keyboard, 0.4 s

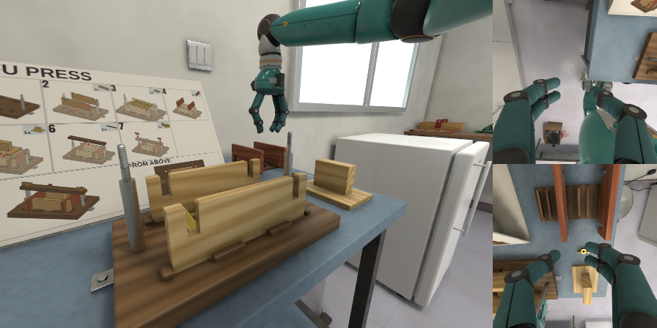R 63 37 545, 0 100 -1, 82 0 58, 36, tips 0 -31 146, 12 23 147, -12 22 147. L -358 -93 -15, 0 100 0, 81 0 59, 44, tips 0 31 146, 12 -30 147, -12 -30 147. Base. Head -36 15. Camera 181, 0 26 97, 100 0 0

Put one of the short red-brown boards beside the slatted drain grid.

R> d19 f26 w65 x12 thumb 0 4 -1 index 0 -2 0 middle 0 -2 0
